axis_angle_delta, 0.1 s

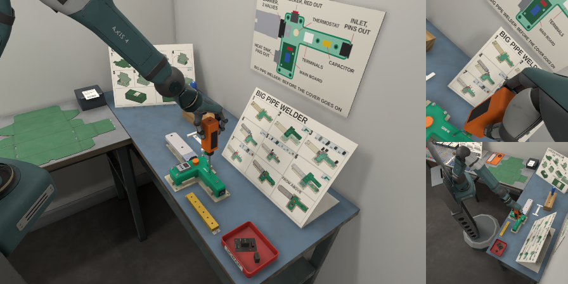R 426 -421 1030, 3 -5 -100, 64 -77 6, 35, tips 7 20 123, 21 69 125, 4 71 126. Base. Camera -263 -524 1520, 79 11 -61, 14 -99 1

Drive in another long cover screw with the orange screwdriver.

position: -0.4 -0.2 0.1; rotation: 0.50 -0.16 -0.85 0.9; gripper: 2.0; thumb: 1.9 3.6 -1.2; index: -0.1 -1.7 -0.6; middle: 0.0 -1.9 -0.7
base: 0.0 0.0 0.0
